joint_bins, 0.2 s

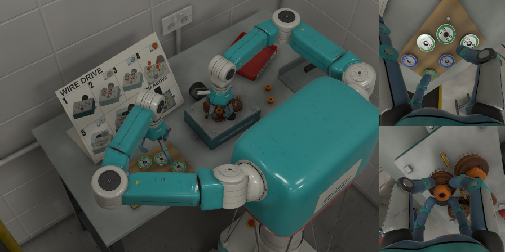R joints 93 24 -74 102 -87 89 -4, 363 10 118, 0 0 -100, 17 -98 0, 35, tips 0 -24 123, 25 0 123, 0 24 123, -24 0 123. L joints 74 74 -60 122 -83 92 -30, 388 276 142, 0 0 -100, -9 -100 0, 60, tips 0 37 124, 93 0 111, 0 -36 123, -92 0 112. Torso joints 404. Base. Camera -376 769 1453, 46 -38 -80, -66 -75 -1

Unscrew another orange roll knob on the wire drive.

130 128 127 127 129 127 217 70 128 128 128 128 128 128 128 128 128 128 128 128 128 128 128 128 128 128 128 122 128 128 128 128 128 128 128 128 128 128 128 128 128 128 128 128
